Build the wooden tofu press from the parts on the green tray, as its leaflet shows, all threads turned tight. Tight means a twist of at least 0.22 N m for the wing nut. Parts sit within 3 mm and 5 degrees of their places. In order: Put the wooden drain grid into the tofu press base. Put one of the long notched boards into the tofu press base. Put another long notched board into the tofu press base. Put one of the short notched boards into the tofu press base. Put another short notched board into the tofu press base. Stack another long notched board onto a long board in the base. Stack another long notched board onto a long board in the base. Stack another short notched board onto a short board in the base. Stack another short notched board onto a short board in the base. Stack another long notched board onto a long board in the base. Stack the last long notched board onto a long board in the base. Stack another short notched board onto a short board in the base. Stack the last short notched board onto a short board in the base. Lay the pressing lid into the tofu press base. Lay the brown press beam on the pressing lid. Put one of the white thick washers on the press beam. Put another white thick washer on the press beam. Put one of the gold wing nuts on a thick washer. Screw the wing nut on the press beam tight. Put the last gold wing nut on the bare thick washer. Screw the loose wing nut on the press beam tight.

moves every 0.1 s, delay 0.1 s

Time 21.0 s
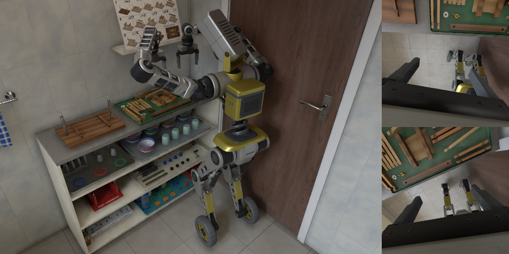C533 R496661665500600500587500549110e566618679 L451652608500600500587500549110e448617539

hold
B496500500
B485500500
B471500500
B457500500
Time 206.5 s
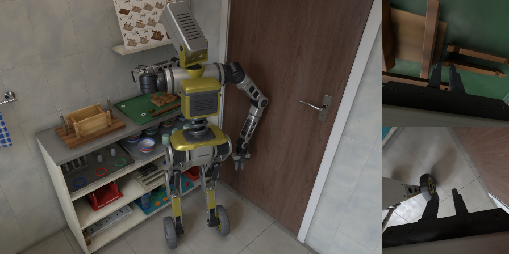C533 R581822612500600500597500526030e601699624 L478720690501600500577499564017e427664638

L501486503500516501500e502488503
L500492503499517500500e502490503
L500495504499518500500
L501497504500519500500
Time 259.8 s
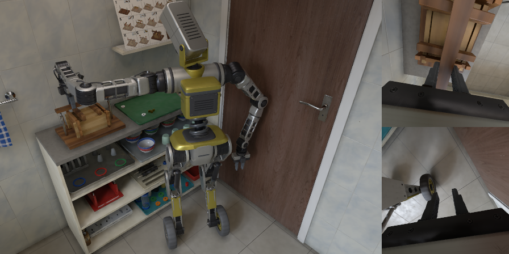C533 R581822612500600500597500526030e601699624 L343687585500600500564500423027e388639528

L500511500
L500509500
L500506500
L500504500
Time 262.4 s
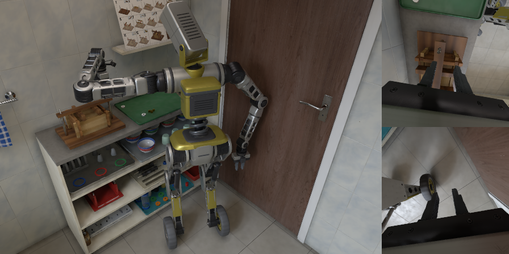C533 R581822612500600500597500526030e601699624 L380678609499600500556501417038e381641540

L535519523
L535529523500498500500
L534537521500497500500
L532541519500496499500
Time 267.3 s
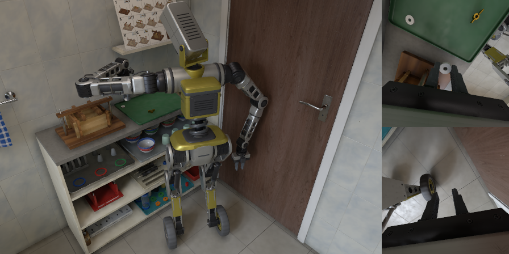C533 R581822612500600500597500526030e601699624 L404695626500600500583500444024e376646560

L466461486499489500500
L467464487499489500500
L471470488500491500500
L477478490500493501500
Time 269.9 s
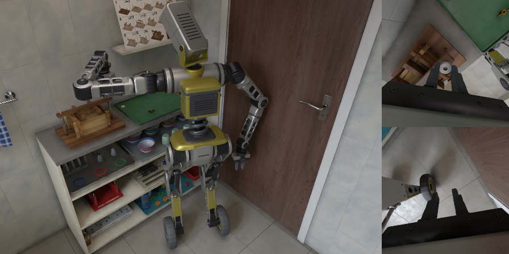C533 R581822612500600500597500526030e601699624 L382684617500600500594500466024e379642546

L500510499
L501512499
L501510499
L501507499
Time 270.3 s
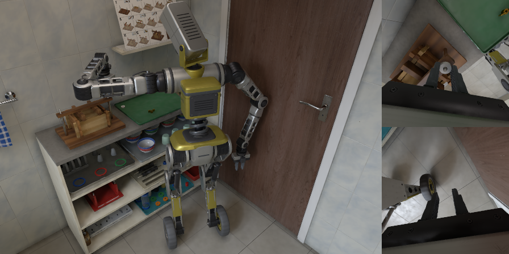C533 R581822612500600500597500526030e601699624 L382687617500600501594501466024e379641545

L500504499
hold
hold
hold
L501501500500500500512
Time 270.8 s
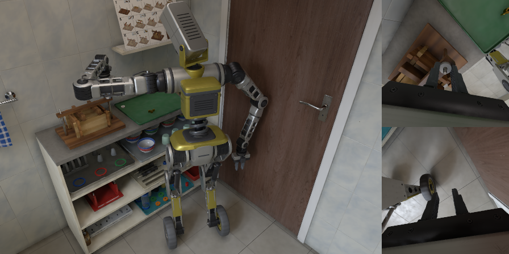C533 R581822612500600500597500526030e601699624 L382689617500600500594500466024e379641545

hold
hold
hold
L499499500
hold
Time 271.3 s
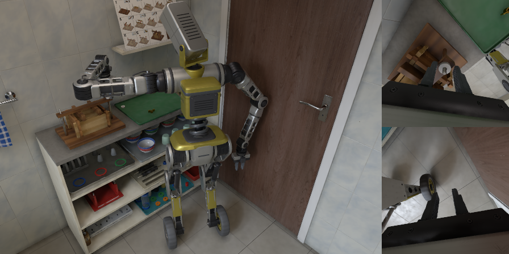C533 R581822612500600500597500526030e601699624 L382689617500600500594500466036e379641545

hold
L500500500
hold
L500495500
L500485500
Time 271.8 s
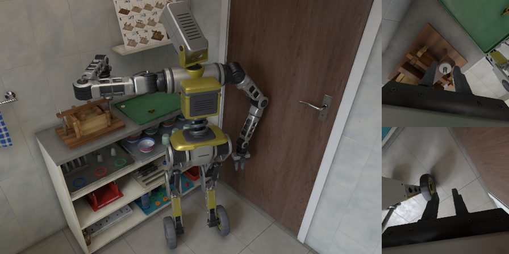C533 R581822612500600500597500526030e601699624 L382689617500600500594500466036e379641545

L501479502
L503479506500502500500
L505487511500503500500
L506499515500505500500
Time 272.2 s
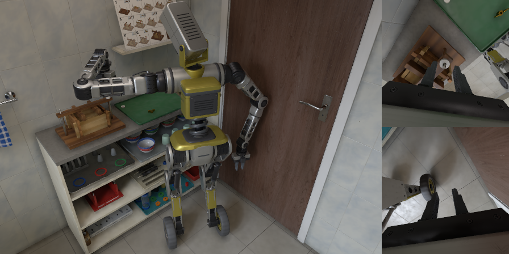C533 R581822612500600500597500526030e601699624 L383680619500600500593500464036e378642547

L507511520500506500500
L507521524500508500500
L507529528500510500500
L507535531500511500500e496509529
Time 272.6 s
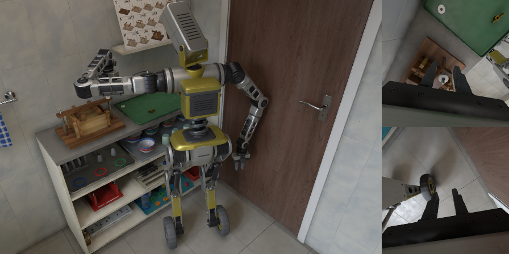C533 R581822612500600500597500526030e601699624 L386686628500600500589500455036e376644556

L508539533500512500500e497509530
L508541534500513500500
L507541536501513500500
L505540538501513500500
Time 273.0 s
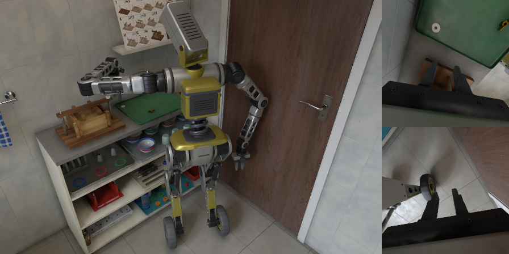C533 R581822612500600500597500526030e601699624 L389704642500600499579499439036e375649570

L502537538501513501500
L500534536500512501500
L499528528500509500500
L499522518501505500500
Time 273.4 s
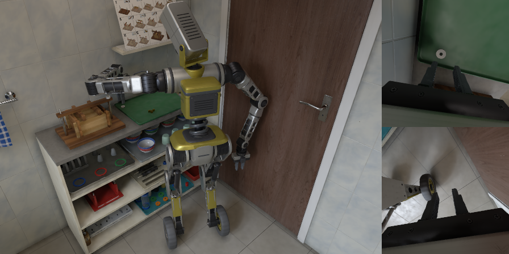C533 R581822612500600500597500526030e601699624 L390719658500600499567499426036e378657586

L499514508501503500500
hold
hold
L500500500
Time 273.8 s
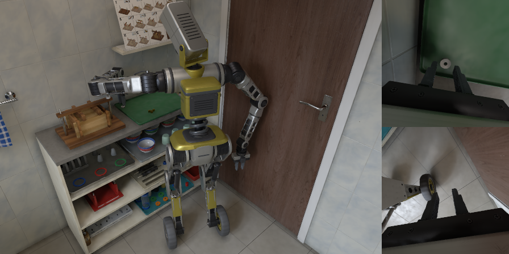C533 R581822612500600500597500526030e601699624 L390724661500600500564500423036e380660591

hold
L500502500
L500505500
L501509500
L501510500
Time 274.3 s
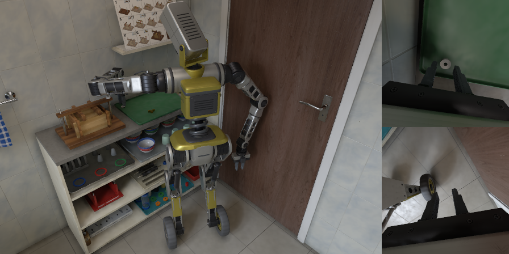C533 R581822612500600500597500526030e601699624 L390725661500600500564500423036e380660591

L500509500
L500507500
L500504500
hold
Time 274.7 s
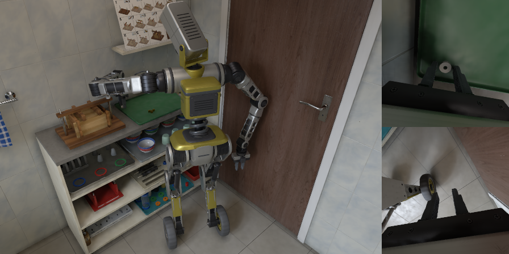C533 R581822612500600500597500526030e601699624 L390729661500600500564500423036e380661591

hold
L500500500500500500464
hold
hold
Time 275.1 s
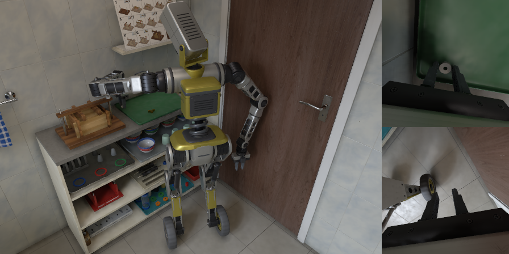C533 R581822612500600500597500526030e601699624 L390729661500600500564500423024e380662591

hold
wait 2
L500491500
L499483499
L498479496
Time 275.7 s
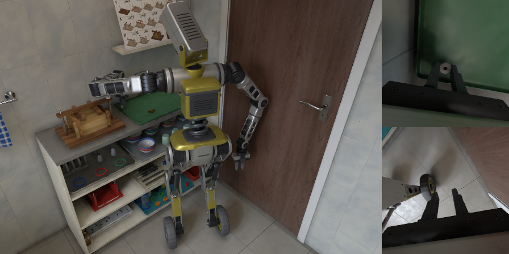C533 R581822612500600500597500526030e601699624 L390729661500600500564500423024e380661591

L497479490500501500500
L492477479500503500500
L487474469500505500500
L481471463500507500500
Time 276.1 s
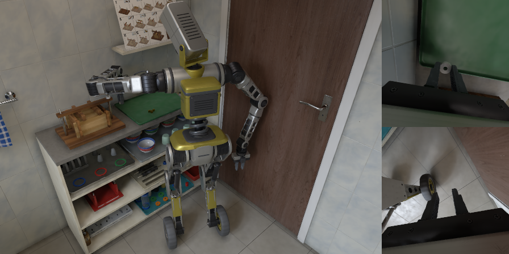C533 R581822612500600500597500526030e601699624 L388719656500600500562500422024e378657585

L478470461499508500500
L475469462499507500500
L472468464500507500500
L470468465500508500500
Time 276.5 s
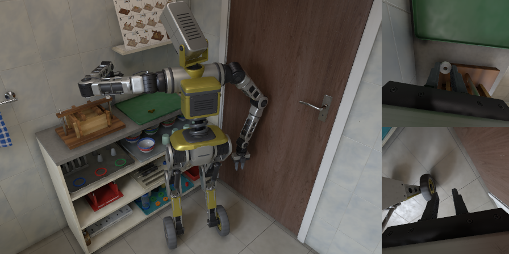C533 R581822612500600500597500526030e601699624 L379706640500600500554500416024e375650568

L469470464499507500500
L470473462499507500500
L471475460500507500500
L471478458500507500500
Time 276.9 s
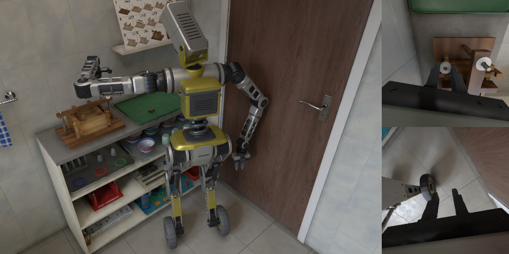C533 R581822612500600500597500526030e601699624 L366692624500600500544500410024e377644553

L470480457500506500500e509494471
L469482457499506500500
L469483457499507500500
L469484457500507500500
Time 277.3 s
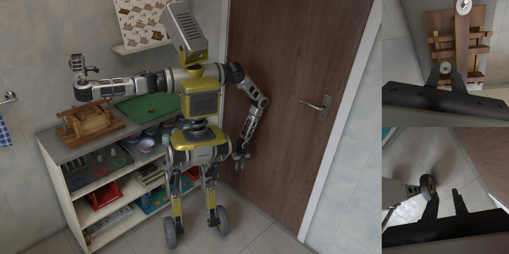C533 R581822612500600500597500526030e601699624 L353683605500600500535500406024e381641540

L468485457500507500500
L469484457499507501500
L471483460499507501500
L476485466500506500500e504491495
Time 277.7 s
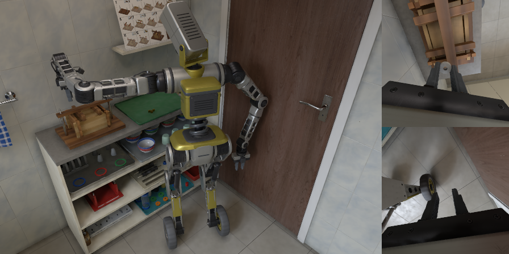C533 R581822612500600500597500526030e601699624 L340676586500600500525500403024e385639533

L481489473500504500500e504487496
L487496483499503501500e504489497
L493503491e502496498
L497504496
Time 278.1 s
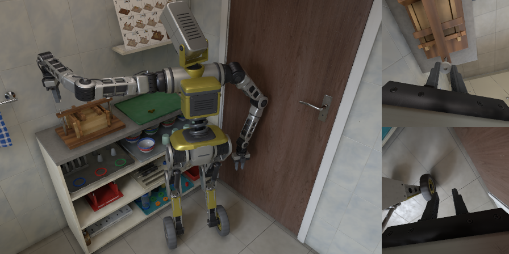C533 R581822612500600500597500526030e601699624 L331672574500600500518500402024e386634531

hold
hold
hold
L499508501
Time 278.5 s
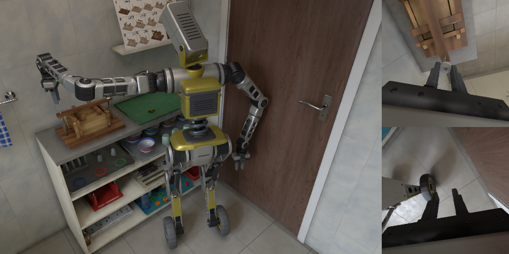C533 R581822612500600500597500526030e601699624 L331673573500600500518500402024e386634531

L498516501501500500500
L498518501
L499515500
L500511501
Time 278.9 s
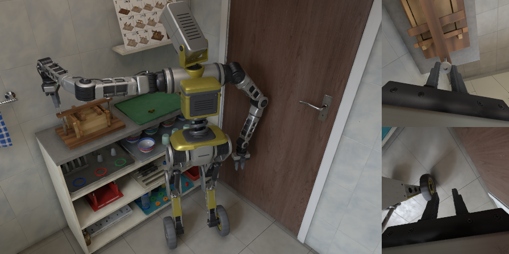C533 R581822612500600500597500526030e601699624 L330679574500600500518500402024e387635530

L500509501
L500507500
L500505500
L500504500
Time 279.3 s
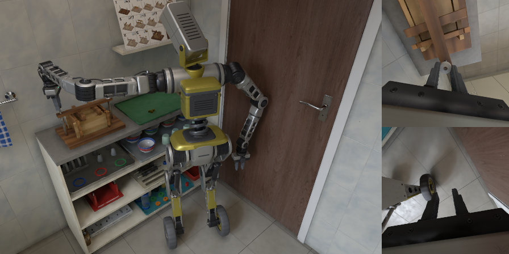C533 R581822612500600500597500526030e601699624 L330682574500600500518500402024e387635530

L500504500
hold
hold
hold
L500505500
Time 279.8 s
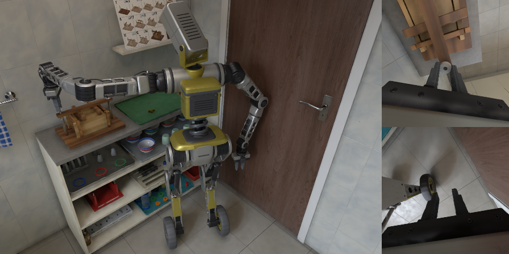C533 R581822612500600500597500526030e601699624 L330683574500600501518501402024e387635530

L500510500
L500511500
L500509500
L500507500
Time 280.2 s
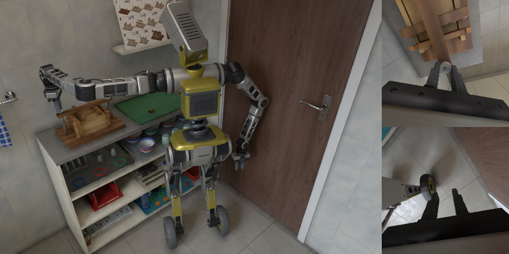C533 R581822612500600500597500526030e601699624 L330687574500600500518500402024e387635530

L500504500
hold
hold
hold
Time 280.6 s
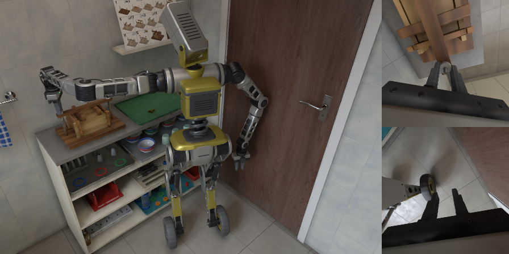C533 R581822612500600500597500526030e601699624 L330689574500600500518501402024e387636529

L500501500500500500513
hold
hold
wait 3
L500492500
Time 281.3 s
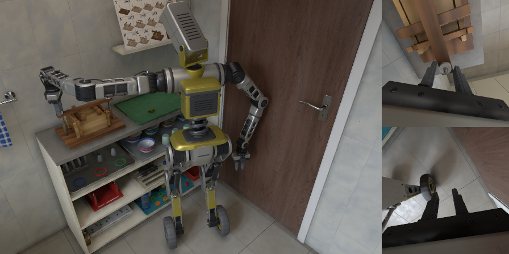C533 R581822612500600500597500526030e601699624 L330689574500600500518500402037e387636529

L501484500
L507484502
L513487505
L524492509
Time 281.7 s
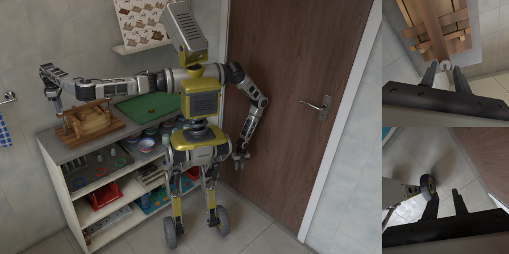C533 R581822612500600500597500526030e601699624 L331684574500600500518501402037e388635529

L534497513
L542502516
L547506518
L548508520e506502492
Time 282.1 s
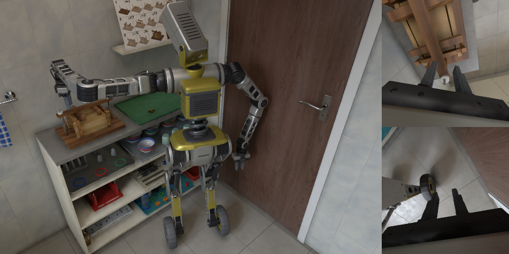C533 R581822612500600500597500526030e601699624 L345682579499600500518500402037e391633524

L548509522
L547510524500501499500
L546510525500502499500
L545510527500503499500
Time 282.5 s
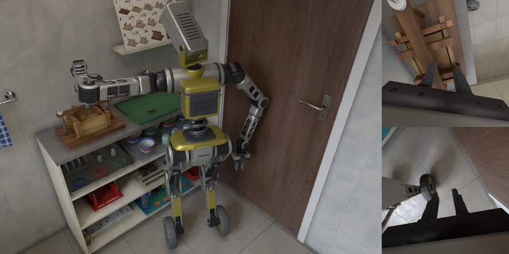C533 R581822612500600500597500526030e601699624 L365686589499600500517500401037e393633522

L544511528
L542512530
L540513532500499500500
L536516535500497500500
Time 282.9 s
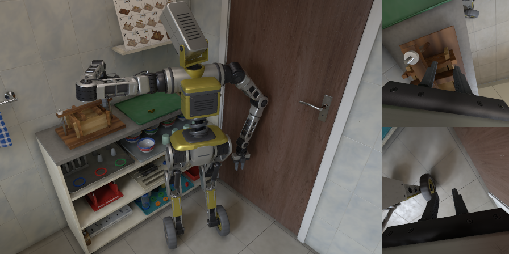C533 R581822612500600500597500526030e601699624 L384691601500600500515500401037e388635529

L532518538500495499500
L530519539501494499500
L531521537501493500500
L534523533500492500500
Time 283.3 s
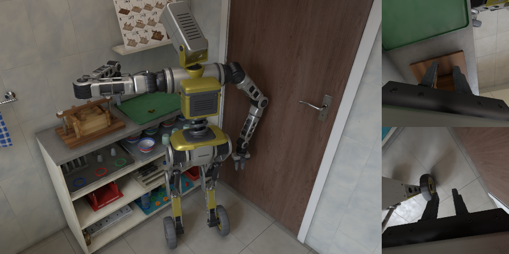C533 R581822612500600500597500526030e601699624 L399698617500600500521500402037e378642548

L537524530500492500500e495522551
L539523526501493500500
L541522523501493500500
L544522521500493499500
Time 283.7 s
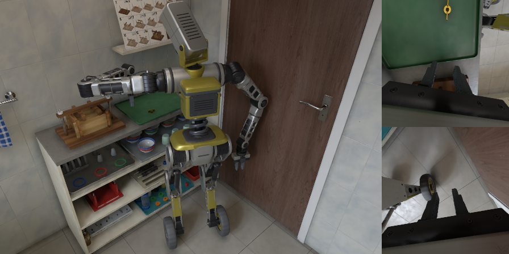C533 R581822612500600500597500526030e601699624 L414708631499600500532500405037e375652570

L543520521500493500500
L538518520500494500500
L531516517500495500500
L520515512501496500500
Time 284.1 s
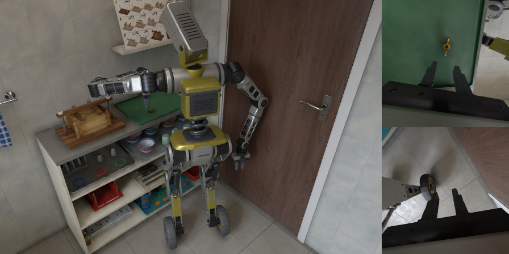C533 R581822612500600500597500526030e601699624 L432717640500600500541500409037e380662590

L511513506
L505508503500499499500
hold
hold
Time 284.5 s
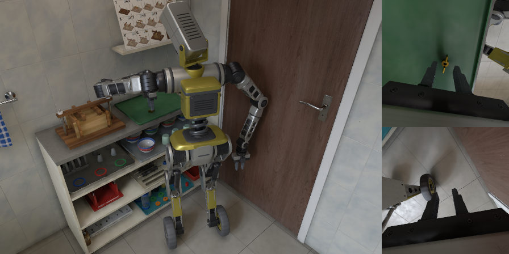C533 R581822612500600500597500526030e601699624 L438723644500600500545500411037e384667597

hold
L499503499501500500491
L499507499
L500509500
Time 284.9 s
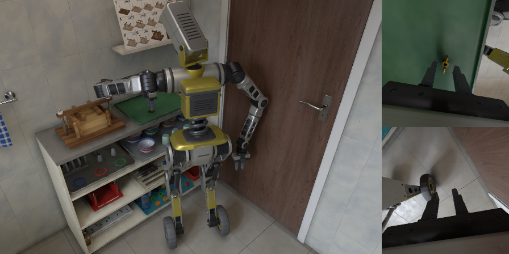C533 R581822612500600500597500526030e601699624 L438723644500600500545500411027e384667596

L500509501
L500509500
L500508499
L500507500
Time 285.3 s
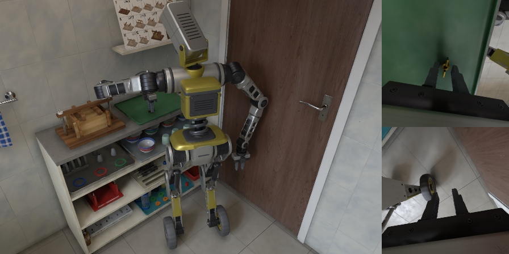C533 R581822612500600500597500526030e601699624 L438726644500600501545500411028e384669596

L500505501
hold
hold
hold
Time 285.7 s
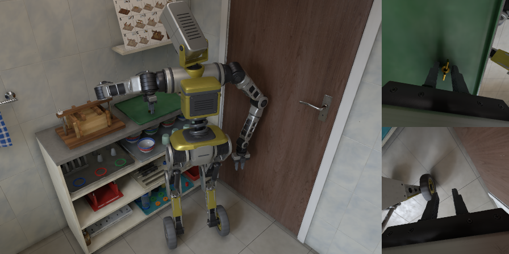C533 R581822612500600500597500526030e601699624 L438729644500600500545500411028e384669596

L500500500500500500473
hold
hold
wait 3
L500491500
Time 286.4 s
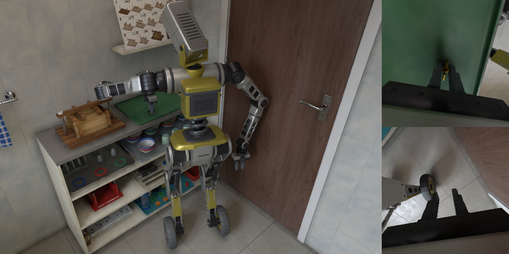C533 R581822612500600500597500526030e601699624 L438729644500600501545500411016e384669596

L499482499
L496478498500498500500
L491479495499495500500
L481477491500491500500
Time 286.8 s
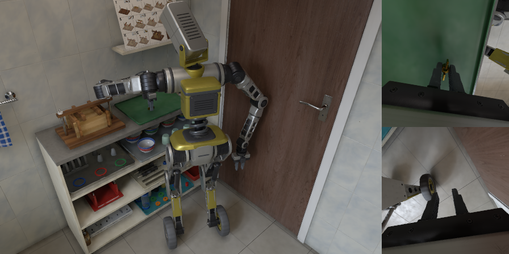C533 R581822612500600500597500526030e601699624 L438724643500600501545501411016e383667595

L471474486500486500500
L466470484500483500500
L464467483499483500500
L463465482499482500500
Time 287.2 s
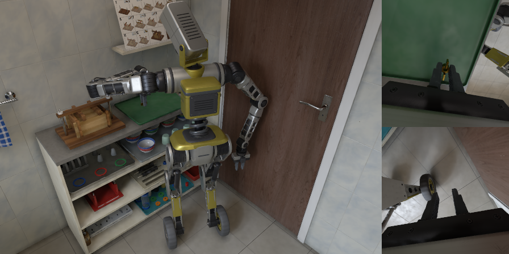C533 R581822612500600500597500526030e601699624 L427712638500600501562501421016e378659584

L462465482500482500500
L462466482500482500500
L462466483499482500500
L462466483499482500500
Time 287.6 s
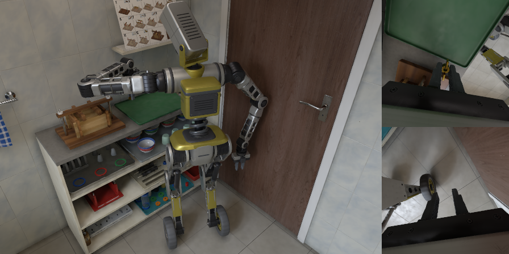C533 R581822612500600500597500526030e601699624 L412698631500600501578500438016e375649567

L462466482500482501500
L462467483500482501500
L463470484500483500500
L468476487500486500500
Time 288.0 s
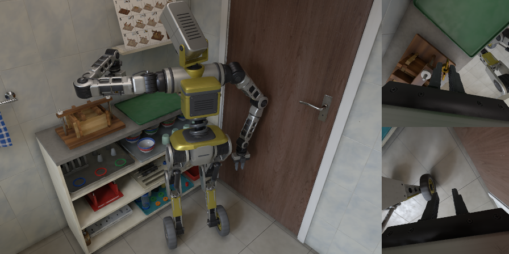C533 R581822612500600500597500526030e601699624 L394682622500600501594500465016e377643554

L475484490499489500500
L483494494499493501500
L490502497500496501500
L495503498
